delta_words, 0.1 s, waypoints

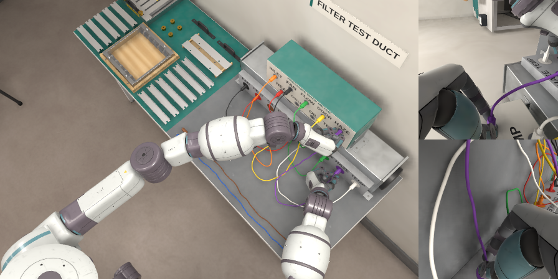R 323 1430 445, 79 45 42, -60 39 70, 0, tips 24 47 153, 25 70 154, 9 54 88. L 304 1202 524, 67 49 55, -63 0 77, 0, tips 22 -44 153, 25 -72 154, 9 -55 78. Base. Camera 1479, -11 91 40, 99 12 0

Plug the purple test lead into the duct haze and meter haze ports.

R right 10 down 5 away 7 tipaway 0t499506498i500495498m500500499 L up 1 tipaway 0 open 1t503468486i505531485m500500500 B501500500
